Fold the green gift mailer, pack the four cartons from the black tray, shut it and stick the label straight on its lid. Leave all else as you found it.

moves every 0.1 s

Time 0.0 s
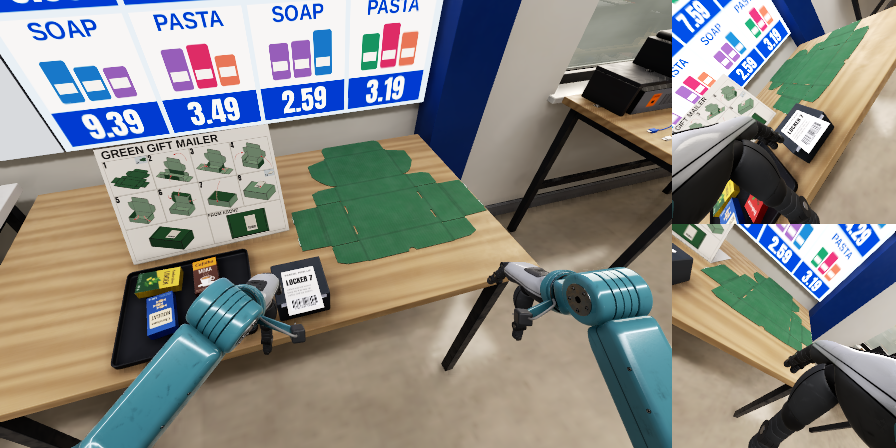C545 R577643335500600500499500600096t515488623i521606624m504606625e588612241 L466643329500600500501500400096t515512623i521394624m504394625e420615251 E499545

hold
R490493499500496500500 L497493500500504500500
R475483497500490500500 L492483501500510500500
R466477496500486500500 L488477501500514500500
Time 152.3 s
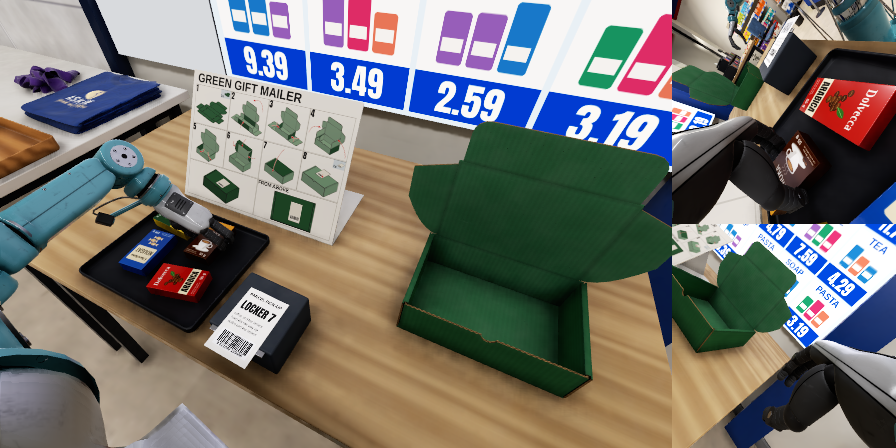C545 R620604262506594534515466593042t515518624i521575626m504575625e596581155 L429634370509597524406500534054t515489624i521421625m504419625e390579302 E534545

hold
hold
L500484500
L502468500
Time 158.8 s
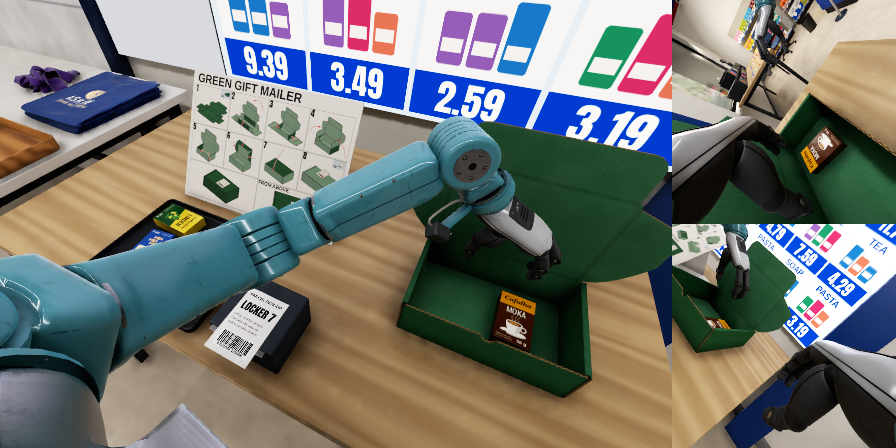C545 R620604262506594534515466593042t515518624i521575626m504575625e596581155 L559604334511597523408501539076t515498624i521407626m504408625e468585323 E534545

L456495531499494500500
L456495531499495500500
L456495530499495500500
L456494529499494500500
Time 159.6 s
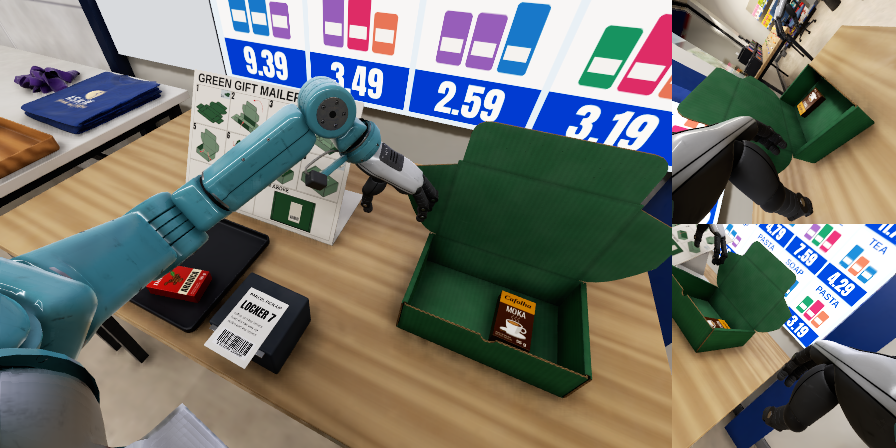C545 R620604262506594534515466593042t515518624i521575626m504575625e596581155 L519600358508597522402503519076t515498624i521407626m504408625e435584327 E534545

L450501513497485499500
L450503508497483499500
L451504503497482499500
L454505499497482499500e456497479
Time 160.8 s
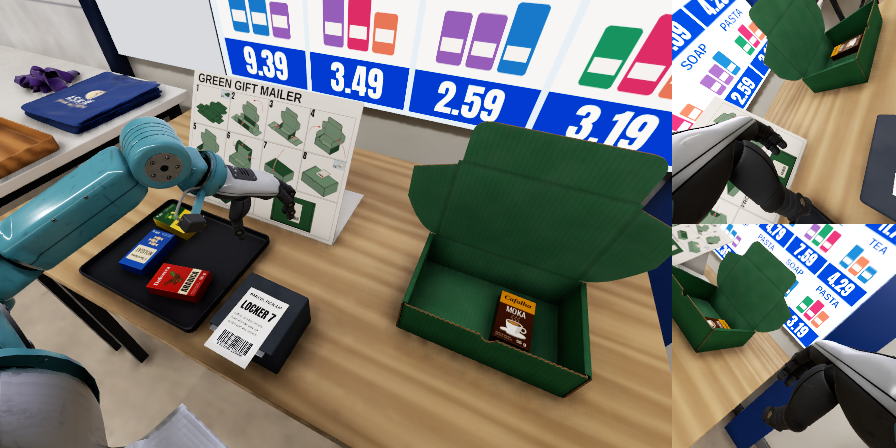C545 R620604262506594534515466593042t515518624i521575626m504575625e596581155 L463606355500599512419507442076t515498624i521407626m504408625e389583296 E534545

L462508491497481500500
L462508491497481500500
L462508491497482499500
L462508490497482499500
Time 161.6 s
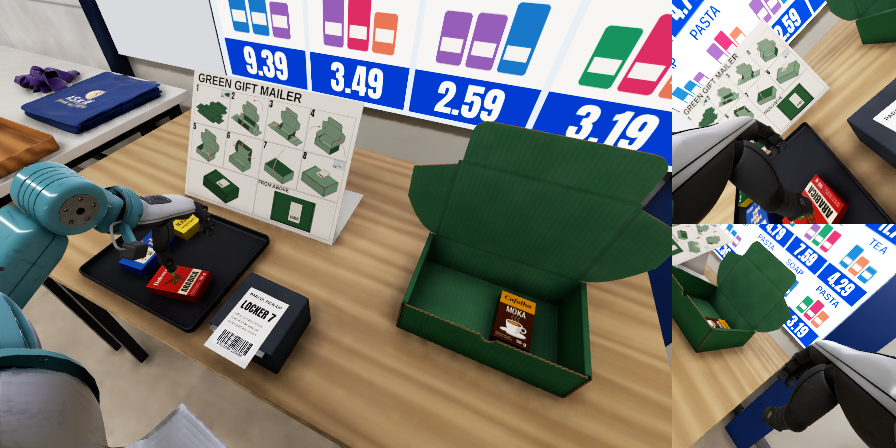C545 R620604262506594534515466593042t515518624i521575626m504575625e596581155 L430613347499600503461502408076t515498624i521407626m504408625e387593266 E534545

L468507492497484499500
L479505495498490500500
L490502498499495500500
hold
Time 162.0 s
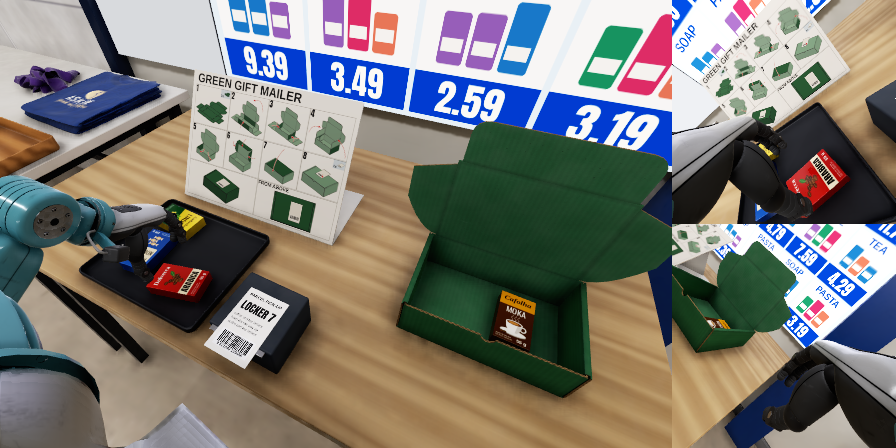C545 R620604262506594534515466593042t515518624i521575626m504575625e596581155 L420615344500600500477500403076t515498624i521407626m504408625e389594260 E534545

hold
hold
L501513500
L502525501
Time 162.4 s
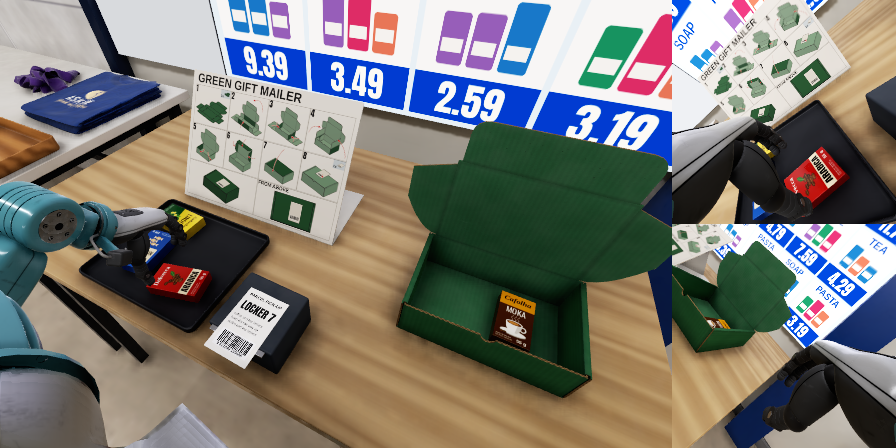C545 R620604262506594534515466593042t515518624i521575626m504575625e596581155 L420619344500600500477500403076t515498624i521407626m504408625e389595259 E534545

L502528501
L501524501
L500520500
L500517500
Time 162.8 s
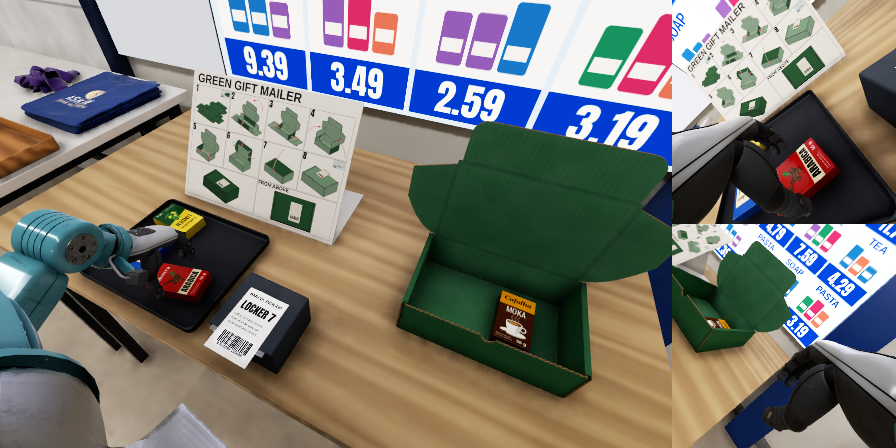C545 R620604262506594534515466593042t515518624i521575626m504575625e596581155 L421629345500600500477500403076t515498624i521407626m504408625e392597255 E534545

L500516500
L500515500
L500509500
L500503500
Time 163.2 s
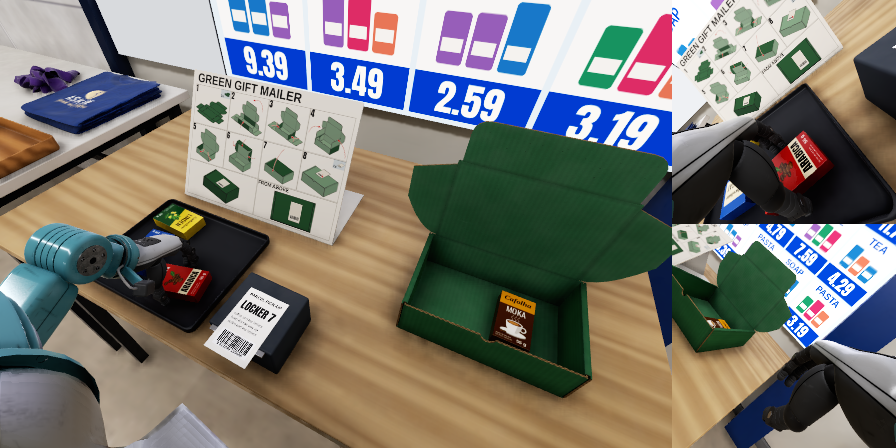C545 R620604262506594534515466593042t515518624i521575626m504575625e596581155 L421634345500600500477500403076t515498624i521407626m504408625e394599254 E534545

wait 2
Lt500494500i500504500m500505500
Lt500489500i500509500m500511500
Lt500488500i500510500m500512500
Lt500489500i500510500m500512500
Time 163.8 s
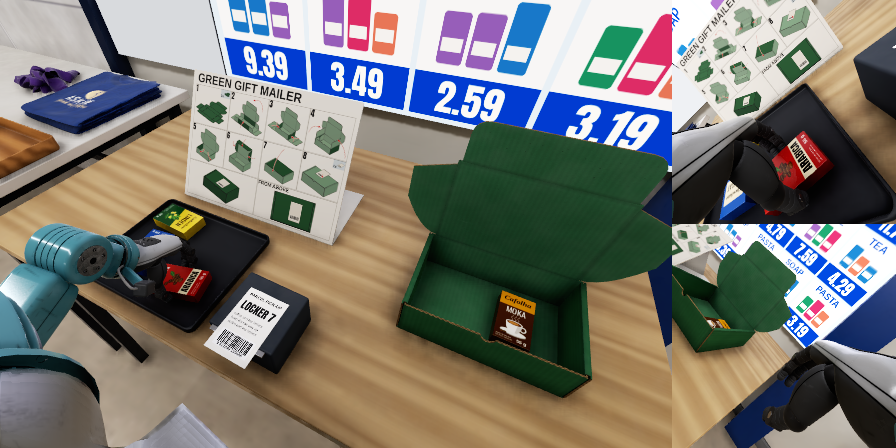C545 R620604262506594534515466593042t515518624i521575626m504575625e596581155 L421634345500600500477500403058t515489624i521415626m504417626e394599254 E534545

Lt500501500i500509500m500505500
Lt500499500i500499500m500500499
Lt501493499i500499499m500500499
Lt501487499i500501499m500501499
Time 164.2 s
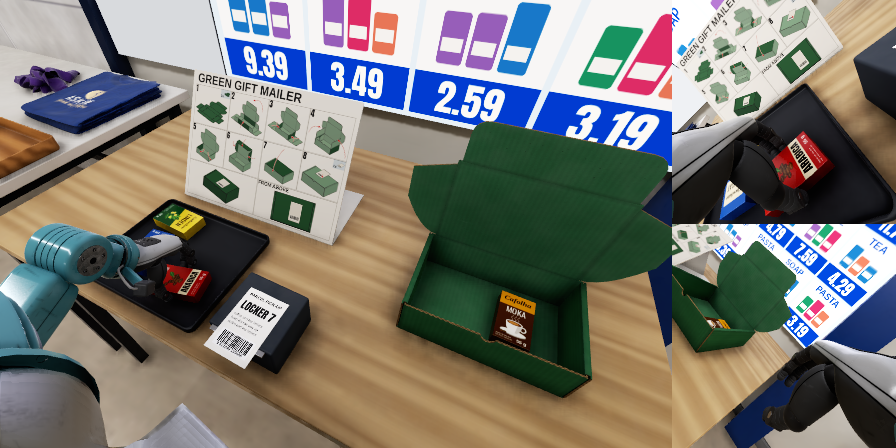C545 R620604262506594534515466593042t515518624i521575626m504575625e596581155 L421634345500600500477500403056t515489624i521418626m504419625e394599254 E534545

Lt500490499
Lt500490499i500507500m501507499
hold
hold
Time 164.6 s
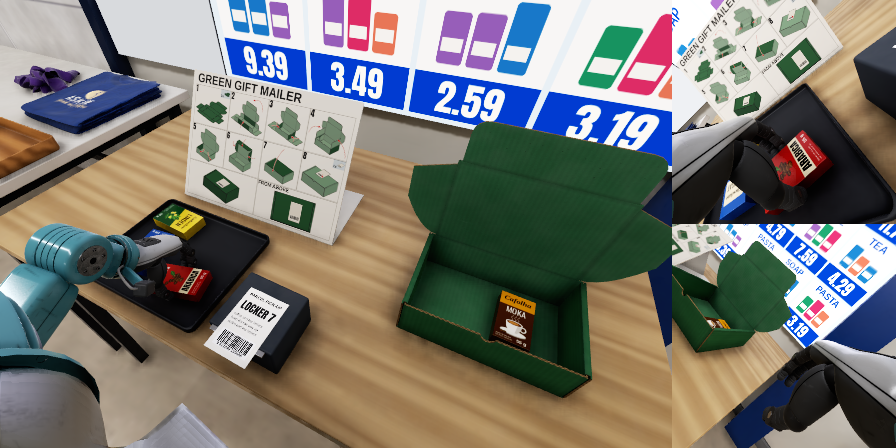C545 R620604262506594534515466593042t515518624i521575626m504575625e596581155 L421634345500600500477500403053t515487624i521418625m504419625e394599254 E534545

L500483500t500490499
L502467500
L511462501500504500500
L522466503500509500500
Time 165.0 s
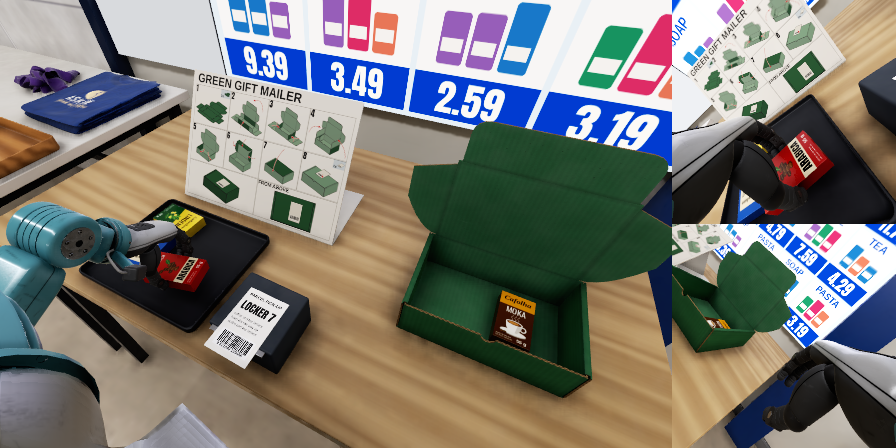C545 R620604262506594534515466593042t515518624i521575626m504575625e596581155 L423623345500600500475500403053t515487624i521419626m504419625e391596258 E534545

L535474505500514500500
L546484506500517500500
L550488506500518500500
L550489506500519500500
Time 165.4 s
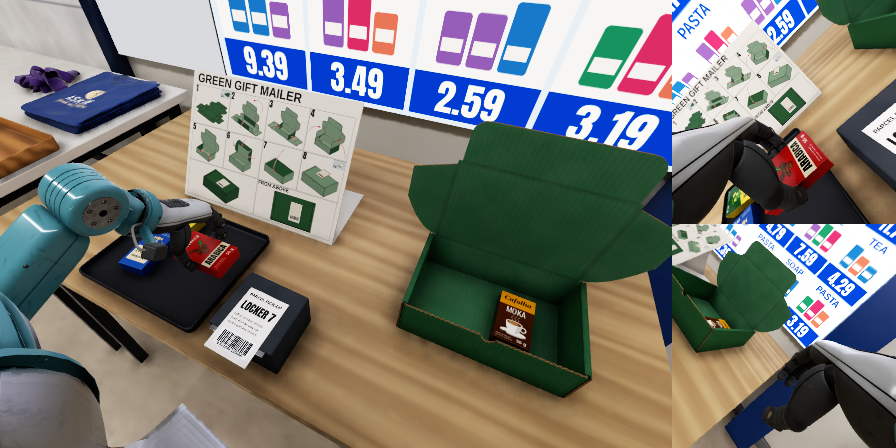C545 R620604262506594534515466593042t515518624i521575626m504575625e596581155 L441614347500600500453500412053t515487624i521419626m504419625e388593273 E534545

L549489506500519500500
L550489507500519499500
L550489507500519499500e512488547
L550488506500519499500
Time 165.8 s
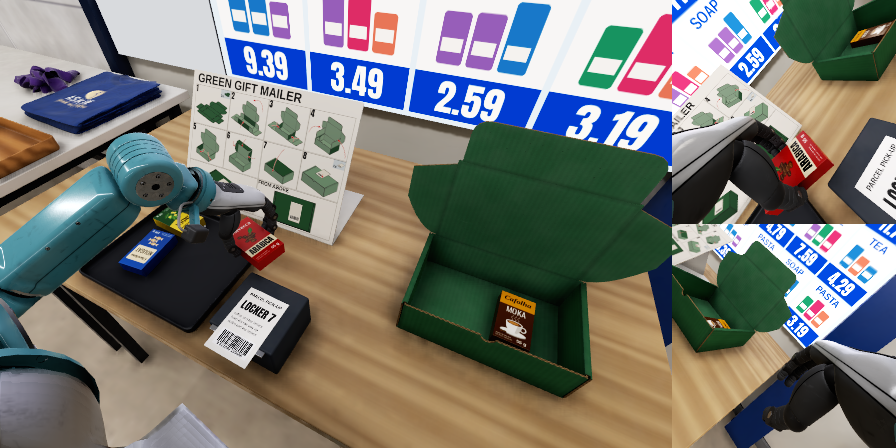C545 R620604262506594534515466593042t515518624i521575626m504575625e596581155 L462609350499600500430499428053t515487624i521419626m504419625e391588294 E534545

L550488506500519499500
L550489507500519499500e529493542
L550489507500519499500e539501538
L551489506500519499500e545506533
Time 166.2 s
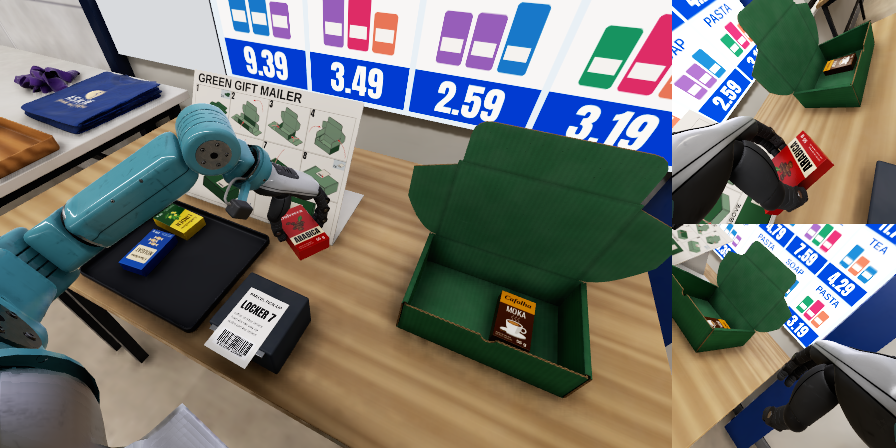C545 R620604262506594534515466593042t515518624i521575626m504575625e596581155 L483605352499600500413499451053t515487624i521419626m504419625e403584312 E534545

L551490504500519499500
L550491502500519499500
L549492499500519499500
L548494497500519499500
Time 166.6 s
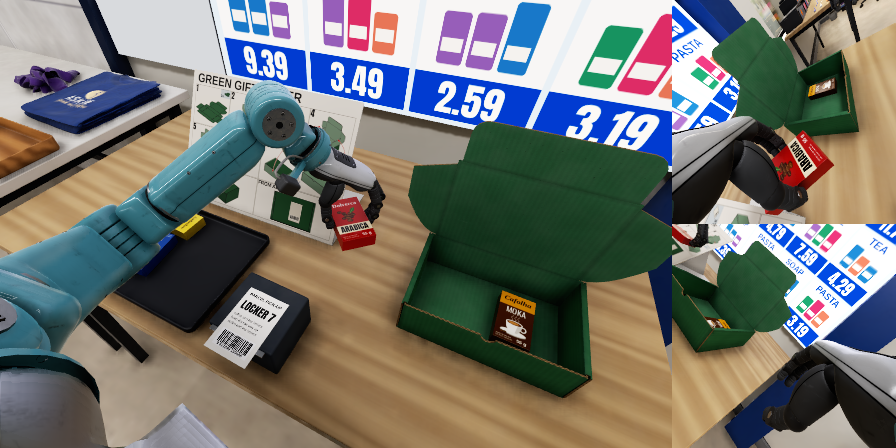C545 R620604262506594534515466593042t515518624i521575626m504575625e596581155 L505601353499600500403499478053t515487624i521419626m504419625e424586323 E534545

L547497494500519499500
L546500490501519499500
L546502486501519499500
L545505482500518500500
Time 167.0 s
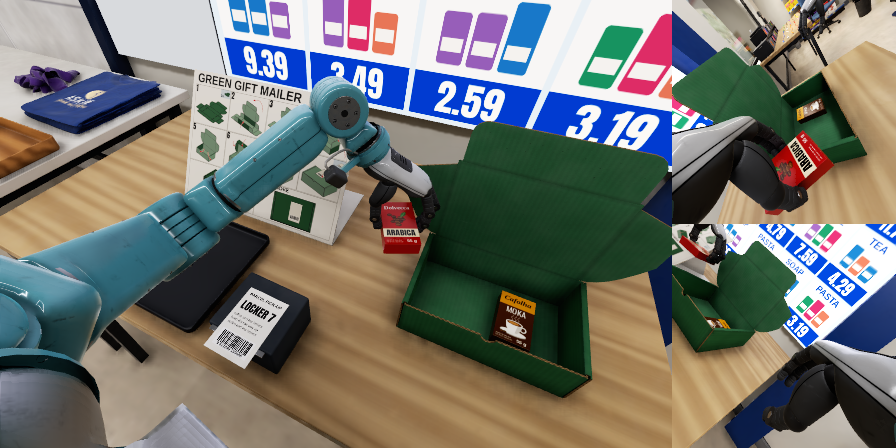C545 R620604262506594534515466593042t515518624i521575626m504575625e596581155 L525601349500600500400500507053t515487624i521419626m504419625e444584327 E534545

L544507478500518500500
L543509476500519499500
L542512475500518499500
L539517476500517500500
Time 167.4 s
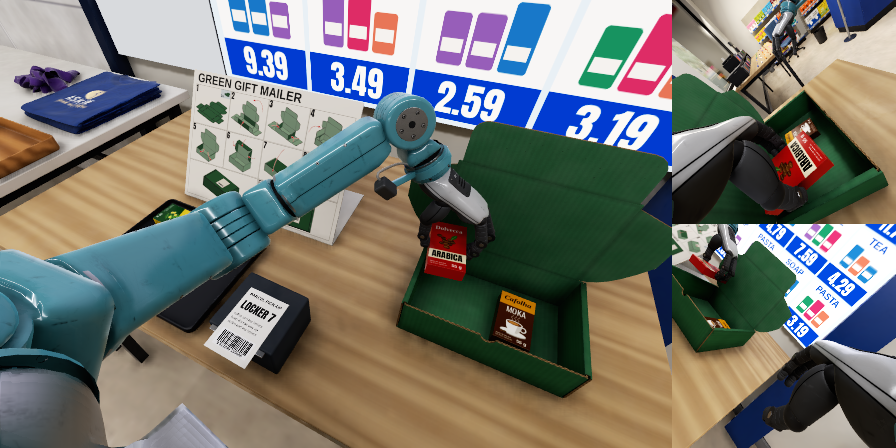C545 R620604262506594534515466593042t515518624i521575626m504575625e596581155 L544605339500600500406500534053t515487624i521419626m504419625e462583326 E534545

L527527483500512500500
L514537492500506499500
L504544497
L501544499
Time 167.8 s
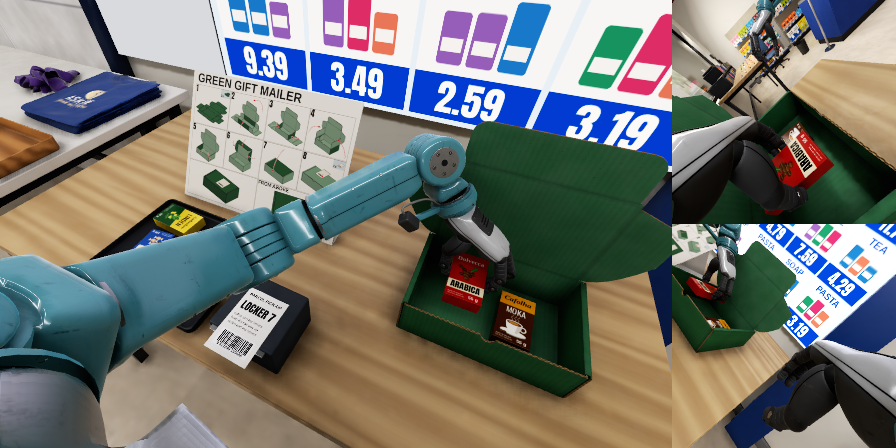C545 R620604262506594534515466593042t515518624i521575626m504575625e596581155 L552620334500600499411500545053t515487624i521419626m504419625e468587322 E534545

L500535500
L500525501
L499518500
L499513500
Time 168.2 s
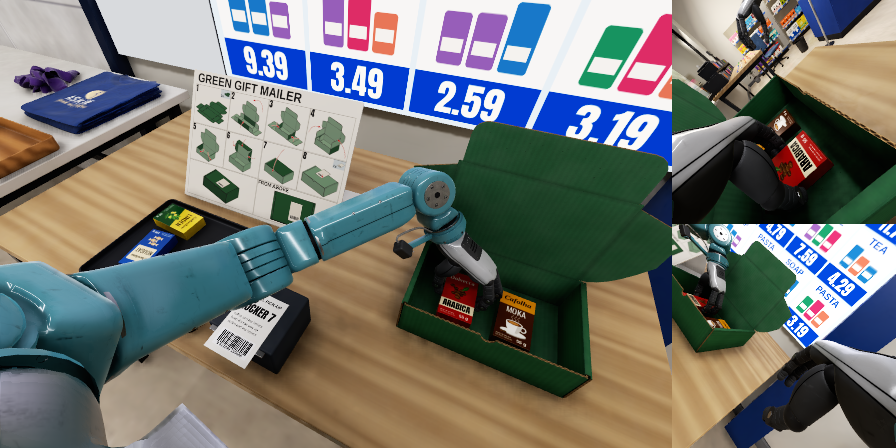C545 R620604262506594534515466593042t515518624i521575626m504575625e596581155 L552632334500600500411500545053t515487624i521419626m504419625e468591319 E534545

L500507500
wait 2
Lt500492500i500504500m500504500
Lt500497500i500501500m500501500
L500500500t500501500i500499500m500499500
Lt500501500i500498500m500499500
Lt500501500i500498500m500498500
Lt500502500i500497500m500497500
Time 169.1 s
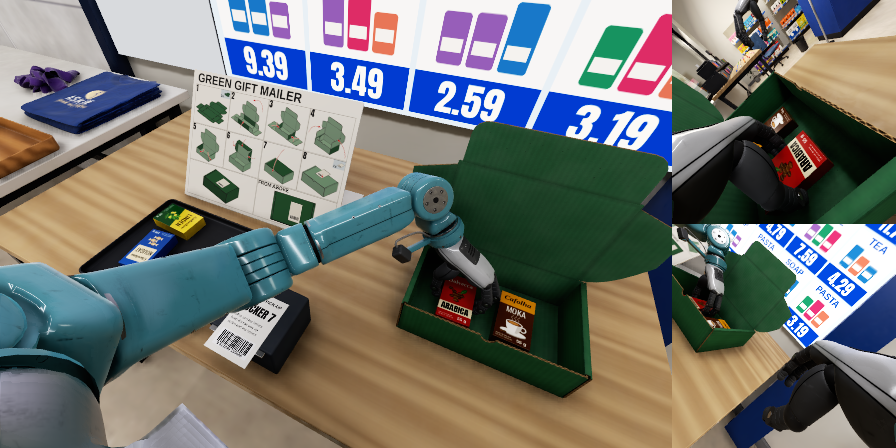C545 R620604262506594534515466593042t515518624i521575626m504575625e596581155 L552634334500600500410500545057t515489624i521417626m504418625e468591318 E534545

Lt500506500i500495500m500494500
Lt500505500
Lm500497500
hold
hold
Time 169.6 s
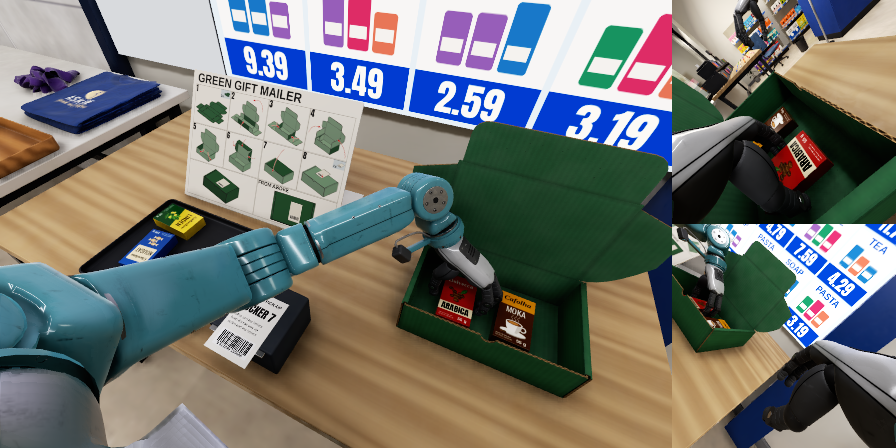C545 R620604262506594534515466593042t515518624i521575626m504575625e596581155 L552634334500600500410500545067t515494624i521412626m504412625e468591318 E534545

hold
L500478500t500504500i500495500m500495500
L500456500
L500447500
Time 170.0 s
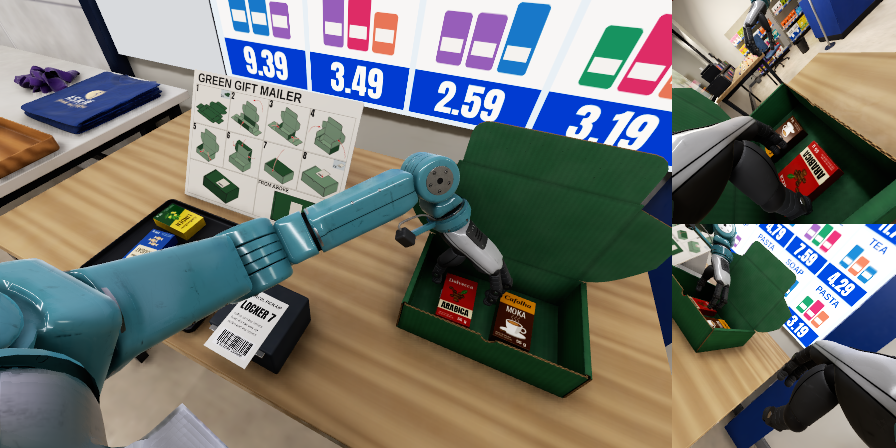C545 R620604262506594534515466593042t515518624i521575626m504575625e596581155 L552622334500600500410500545075t515498624i521408626m504408625e468589320 E534545

L496450501t500502500m500499500
L482462504502500500500
L466476506503500499500
L454490508503499498500
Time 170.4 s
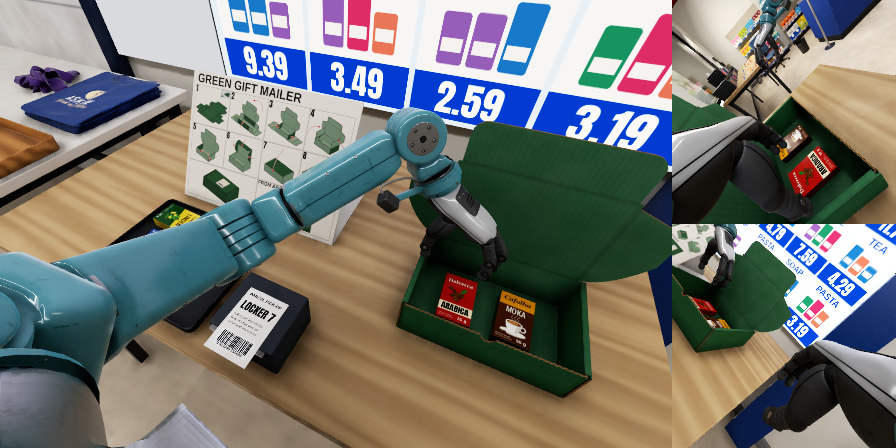C545 R620604262506594534515466593042t515518624i521575626m504575625e596581155 L542607336502600503410500544077t515499624i521407626m504407625e462585325 E534545

L450499509504499498500
L449503509504499499500
L448503509504499499500
L448503509504499498500
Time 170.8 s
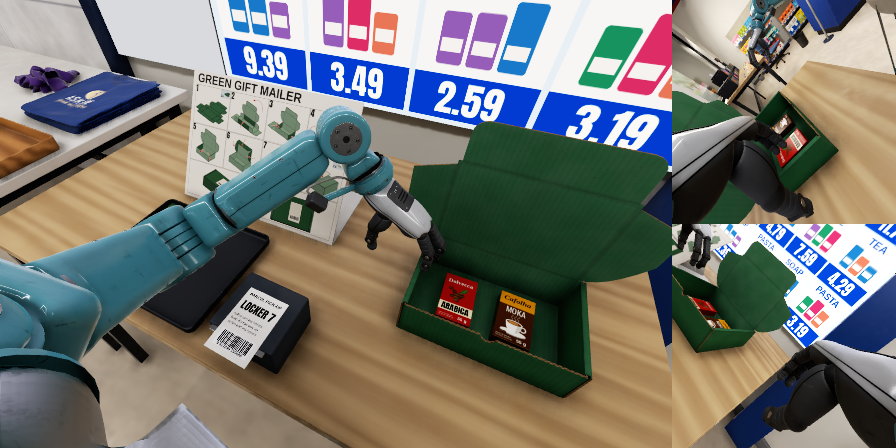C545 R620604262506594534515466593042t515518624i521575626m504575625e596581155 L520608340504599510409500542077t515499624i521407626m504407625e440588325 E534545

L449503509505499498500
L449503509505499499500
L449503509504499499500
L448503509504499498500
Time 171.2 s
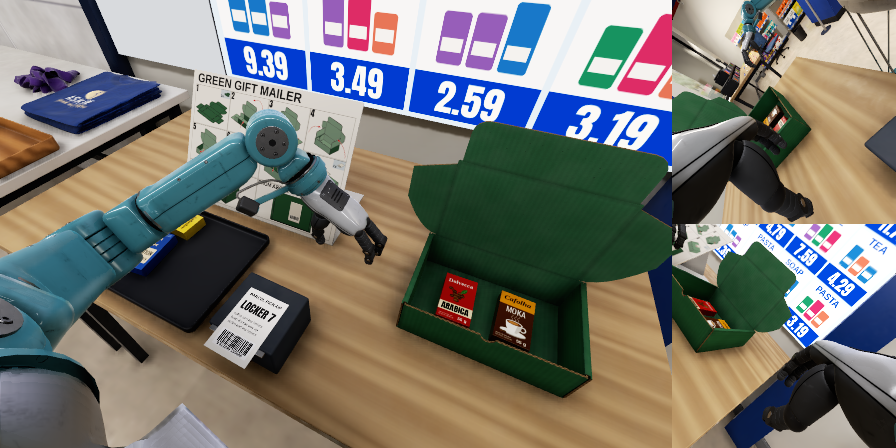C545 R620604262506594534515466593042t515518624i521575626m504575625e596581155 L497609344507598517409499541077t515499624i521407626m504407625e417586320 E534545

L448503509504499498500
L449504509504499499500
L449504509504499499500e457478476
L449503509505499499500e462482472
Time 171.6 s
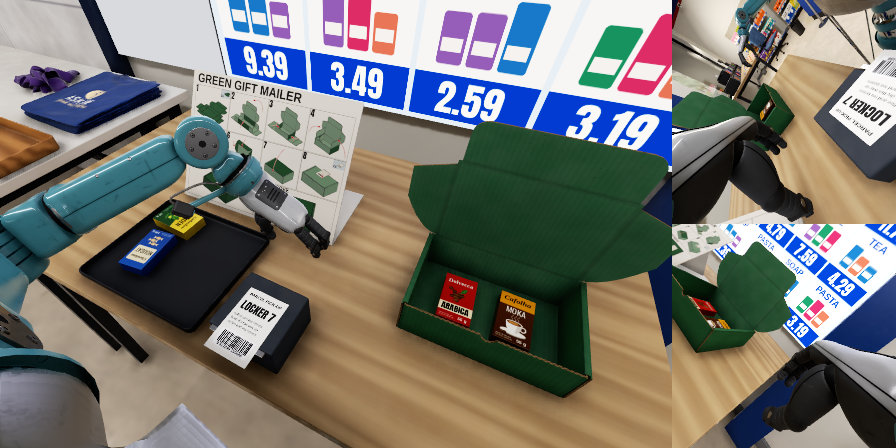C545 R620604262506594534515466593042t515518624i521575626m504575625e596581155 L475610349510597524408500539077t515499624i521407626m504407625e395577310 E534545

L449503509505499498500e470492469
L449503509504499498500e479504467
L448504509504498499500
L447504509504498499500
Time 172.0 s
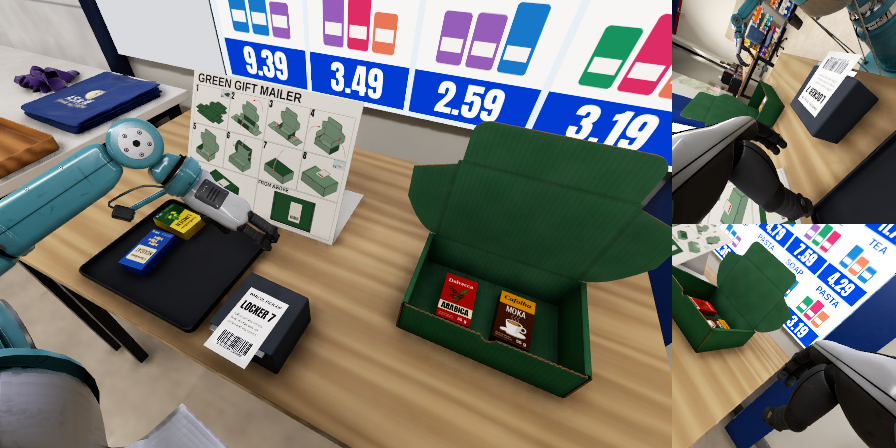C545 R620604262506594534515466593042t515518624i521575626m504575625e596581155 L453611353513594531407500538077t515499624i521407626m504407625e386577296 E534545

L447504509504498499500
L447505509504498499500
L447505509504498499500
L448505509504499499500
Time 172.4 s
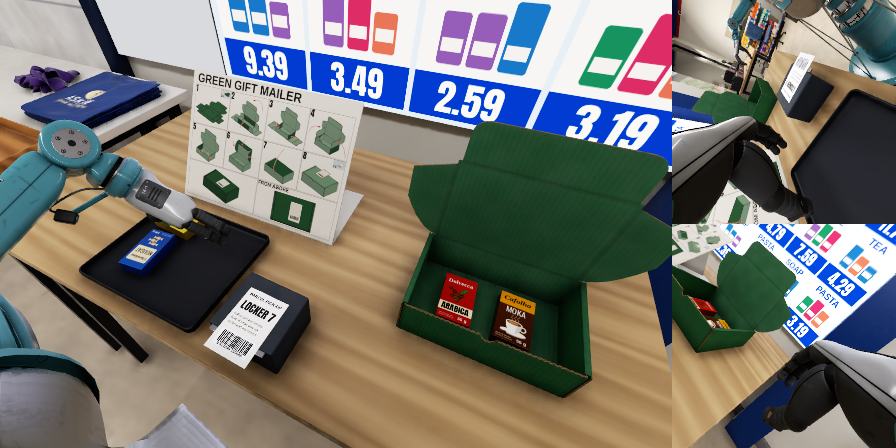C545 R620604262506594534515466593042t515518624i521575626m504575625e596581155 L430612358515591538407500536077t515499624i521407626m504407625e383582286 E534545

L448505509504499499500
L448505508504498499500
L448505508504498499500
L450505508504498499500
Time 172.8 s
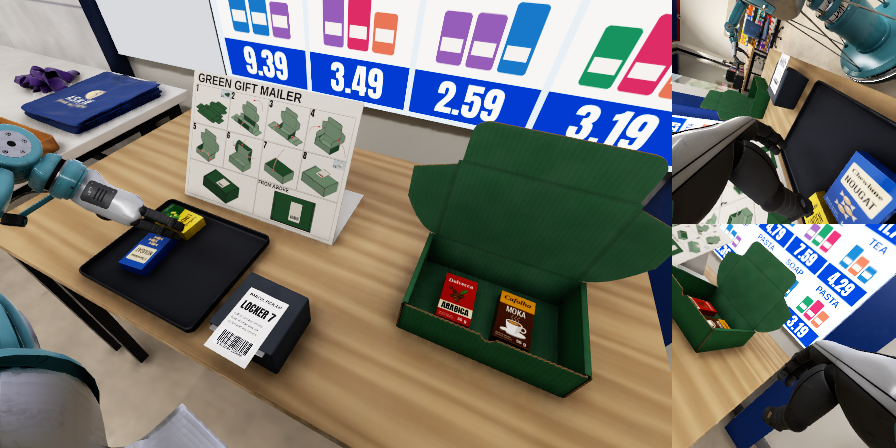C545 R620604262506594534515466593042t515518624i521575626m504575625e596581155 L408614362517588544406500535077t515499624i521407626m504407625e383582284 E534545

L456504508503498499500
L471504505502499499500
L487503501
L496502500
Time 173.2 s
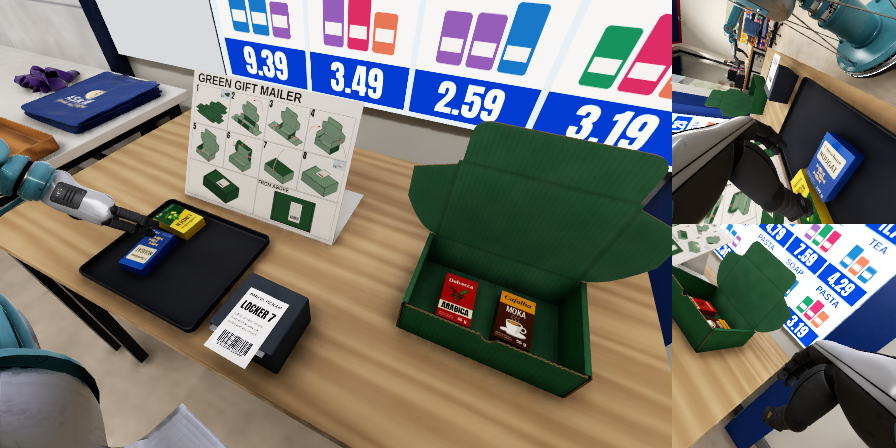C545 R620604262506594534515466593042t515518624i521575626m504575625e596581155 L398614364518586547406501534077t515499624i521407626m504407625e382580285 E534545

L499501500
hold
hold
L500513499
L499526498e502505496
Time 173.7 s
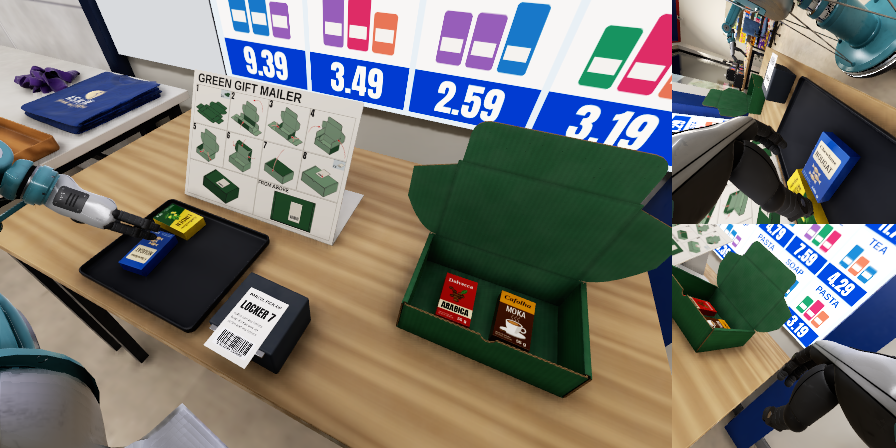C545 R620604262506594534515466593042t515518624i521575626m504575625e596581155 L398618363517587547406500534077t515499624i521407626m504407625e383581285 E534545

L498529498
L499525498
L500520499
L500517499
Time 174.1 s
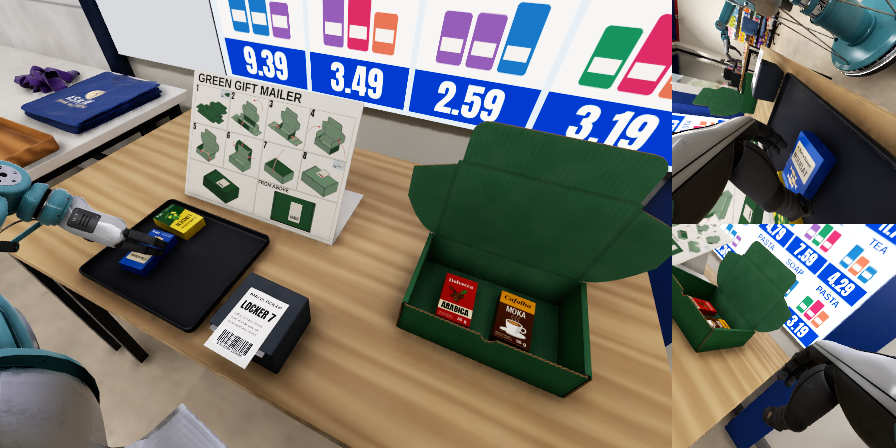C545 R620604262506594534515466593042t515518624i521575626m504575625e596581155 L397628363517587547406500534077t515499624i521407626m504407625e384584284 E534545

L500516500
L500515500
L500509500
hold
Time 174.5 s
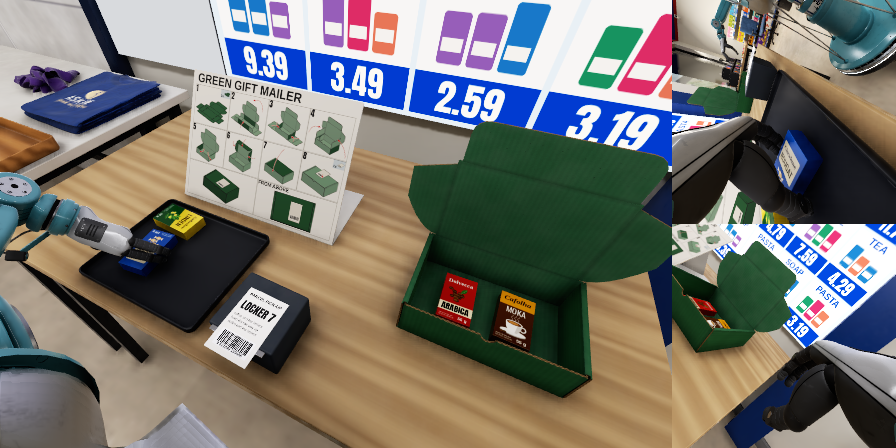C545 R620604262506594534515466593042t515518624i521575626m504575625e596581155 L397633363517587547406500534077t515499624i521407626m504407625e385585285 E534545

hold
Lt500497500i500502500m500503500
Lt500492500i500507500m500508500
Lt500488500i500511500m500512500
Lt500488500i500511500m500512500
Lt500495500i500506500m500503500
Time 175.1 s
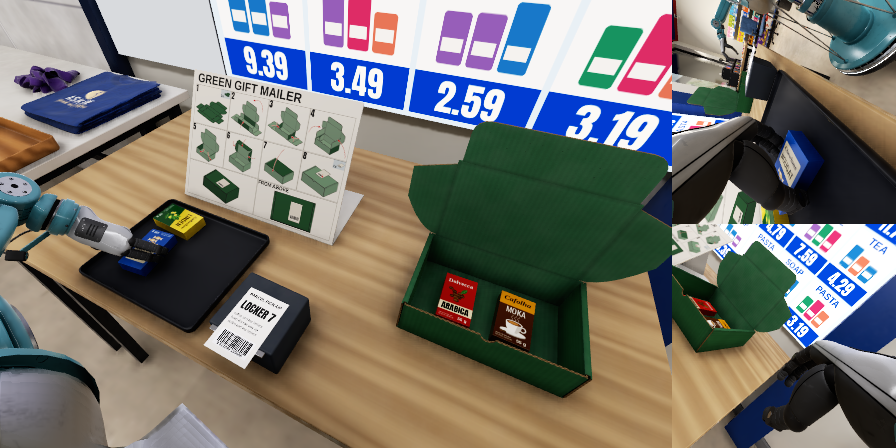C545 R620604262506594534515466593042t515518624i521575626m504575625e596581155 L397633363517587547406500534056t515489624i521418626m504418626e385585285 E534545

Lt501500500i500498500m500498500
Lt501496500i499500500m500499499
Lt500492500i500502500m500501499
Lt500493500i500504500
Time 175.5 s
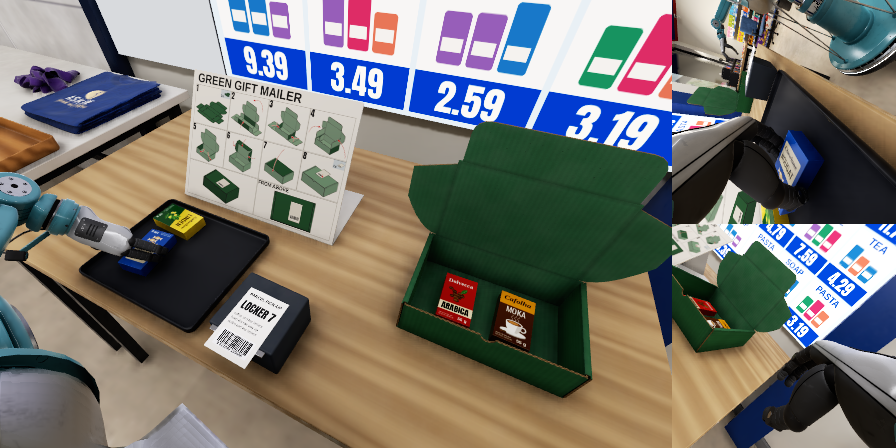C545 R620604262506594534515466593042t515518624i521575626m504575625e596581155 L397633363517587547406500534055t515487625i521417626m504417625e385585285 E534545

Lt500491499i500508499m500506499
hold
Lt501491499m500506500
Lt501490499
L500498500
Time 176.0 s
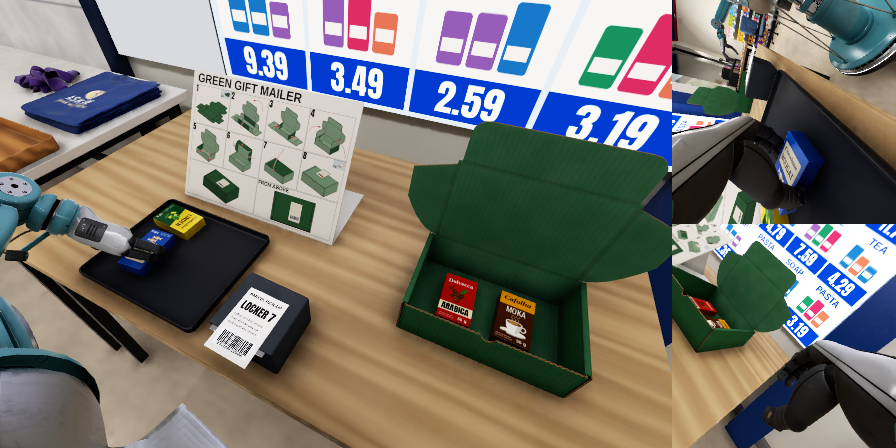C545 R620604262506594534515466593042t515518624i521575626m504575625e596581155 L397633363517587547406500534053t515487625i521419625m504419625e385585285 E534545

L500484500
L501469499
L511463499
L522466499
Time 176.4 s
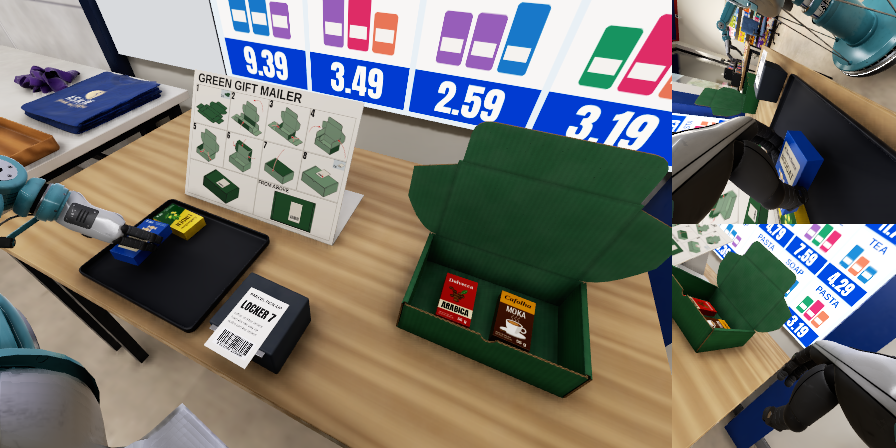C545 R620604262506594534515466593042t515518624i521575626m504575625e596581155 L399623363517587547406500534053t516487625i521419625m504419626e384583284 E534545

L536476498
L547485497500501500500e501504496
L552490497e502504499
L553490497500501499500e503503503
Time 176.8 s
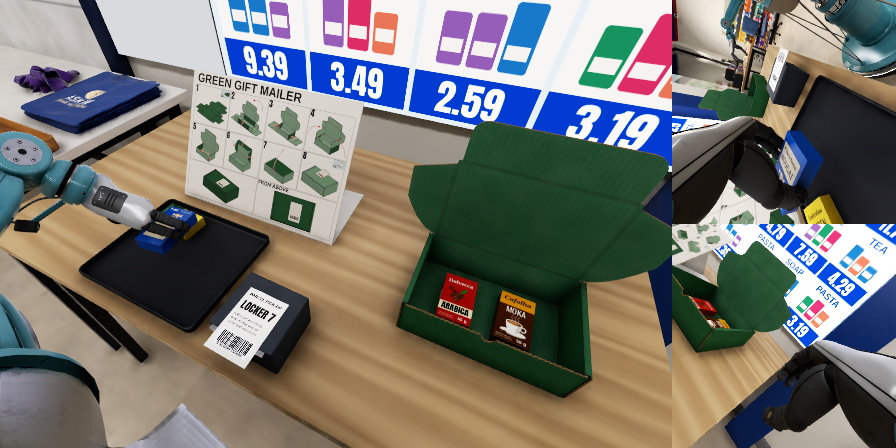C545 R620604262506594534515466593042t515518624i521575626m504575625e596581155 L417615361516587547406499534053t516487625i521419625m504419626e384584282 E534545

L553490498500502499500
L553491498
L553491498
L553490497501501499500t499490499
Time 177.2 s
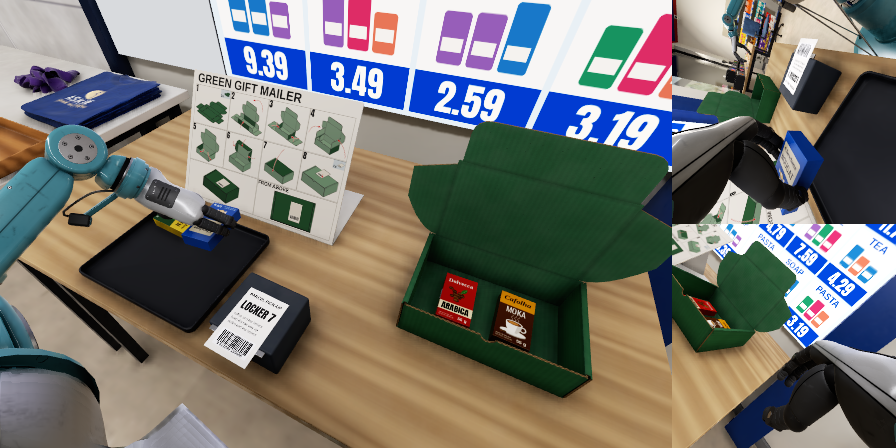C545 R620604262506594534515466593042t515518624i521575626m504575625e596581155 L440611360517587546407500536053t516487625i521419625m504419626e385584286 E534545

L553490497
L553491498500502499500
L553490498
L553490498
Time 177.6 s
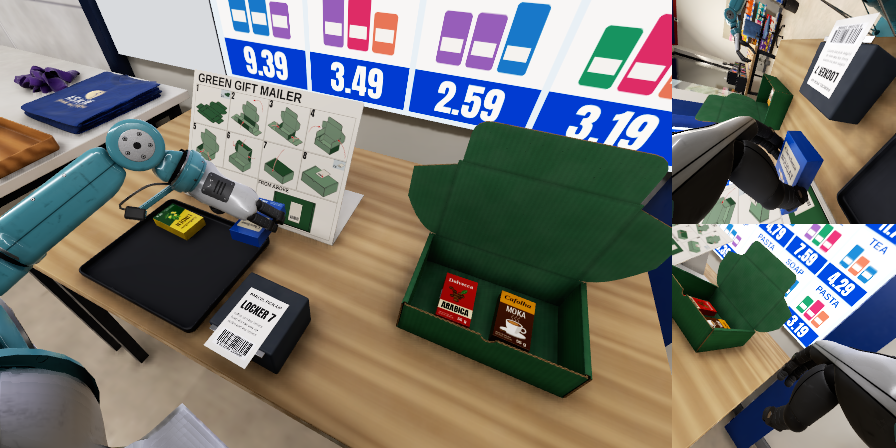C545 R620604262506594534515466593042t515518624i521575626m504575625e596581155 L463607359518587546407500537053t515487624i521419625m504419626e388581297 E534545

L553490497501501500500
L552490498
L552491498500501499500
L553492497500502499500e541516528
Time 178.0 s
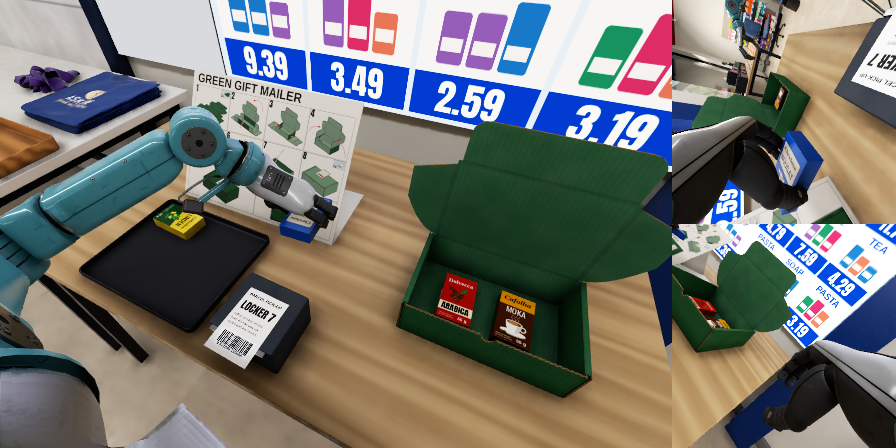C545 R620604262506594534515466593042t515518624i521575626m504575625e596581155 L486603357519587546408499538053t515487624i521419625m504419626e398578311 E534545

L554492495
L553493493
L552495490500501499500
L552497487500502499500
